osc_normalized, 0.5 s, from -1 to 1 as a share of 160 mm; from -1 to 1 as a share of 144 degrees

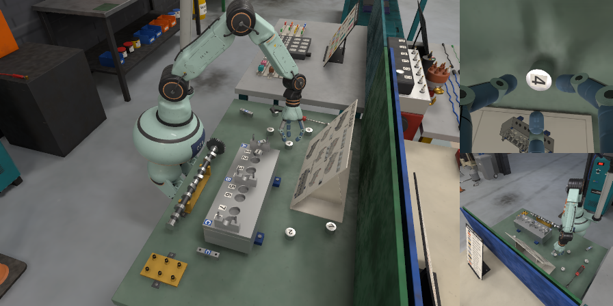R 458 108 60, 8 -25 -97, 65 75 -14, 49, tips 0 -32 147, 28 16 147, -28 16 147. Base. Camera 584 -1019 945, -26 70 -66, 94 33 -2

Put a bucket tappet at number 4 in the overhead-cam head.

[-0.018, 0.015, -0.180, 0.000, 0.000, 0.000, 0.31, 0.000, 0.000, 0.000, 0.000, 0.000, 0.000, 0.000, 0.000, 0.000, 0.000, 0.000, 0.000]
